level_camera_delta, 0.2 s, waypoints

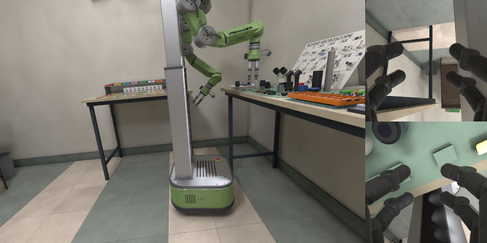R 418 36 1047, -3 100 3, -36 2 -93, 32, tips 18 -24 147, 18 24 147, -18 24 147, -18 -24 147. L 92 210 1371, -66 74 14, -20 0 -98, 49, tips 18 33 147, 18 -33 146, -18 -33 146, -18 33 146. Base. Camera 943, -2 26 97, 100 8 0

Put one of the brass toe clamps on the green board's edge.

R484522441499471502499t500500501i500500500m500500500r500500500 L500500500500500500501t500500500i500499500m500499500r500499500 B500500500
